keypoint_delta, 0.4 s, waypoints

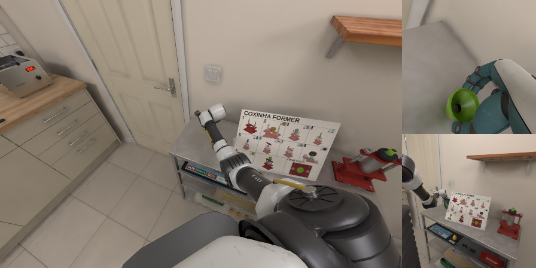R 71 650 654, 0 100 0, 5 0 100, 48, tips 15 11 125, 24 74 125, 6 75 125, -10 40 64, -21 39 57. Base. Head -27 48. Camera 698, 0 75 67, 100 0 0

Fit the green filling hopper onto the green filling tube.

R500478499501500514500500485t501520497i499489498m500489497r500500495l501501497 B500500500 E503500
